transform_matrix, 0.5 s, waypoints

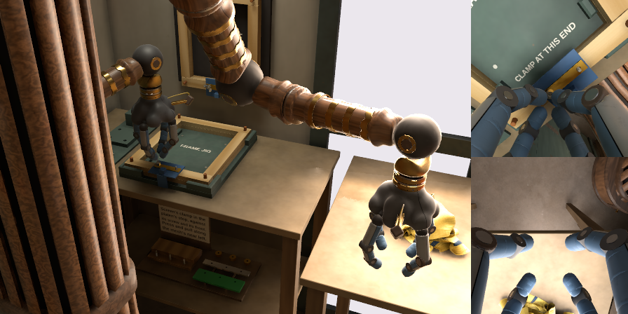R 267 -607 138, 0 0 -100, 63 77 0, 65, tips 0 -42 179, 42 0 179, 0 42 179, -42 0 179. L 441 124 94, 0 0 -100, 13 -99 0, 16, tips 0 17 179, 18 0 179, 0 -18 179, -18 0 179. Base. Camera -626 -723 895, 75 41 -52, 48 -88 -1
right matrix: -0.773 0.634 -0.002 0.267 0.634 0.773 -0.002 -0.607 0.000 -0.003 -1.000 0.138; gripper: 0.065; thumb: 0.000 -0.042 0.179; index: 0.042 0.000 0.179; middle: 0.000 0.042 0.179; ring: -0.042 0.000 0.179
left matrix: 0.992 0.125 -0.004 0.441 0.125 -0.992 -0.005 0.124 -0.004 0.004 -1.000 0.094; gripper: 0.016; thumb: 0.000 0.017 0.179; index: 0.018 0.000 0.179; middle: 0.000 -0.018 0.179; ring: -0.018 0.000 0.179
base: 0.000 0.000 0.000

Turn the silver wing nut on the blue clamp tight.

right matrix: -0.773 0.634 -0.002 0.267 0.634 0.773 -0.001 -0.607 0.000 -0.002 -1.000 0.137; index: 0.041 0.000 0.179
left matrix: 0.668 0.744 -0.001 0.441 0.744 -0.668 -0.004 0.124 -0.004 0.002 -1.000 0.082; thumb: 0.000 0.018 0.179; middle: 0.000 -0.018 0.180; ring: -0.017 0.000 0.179
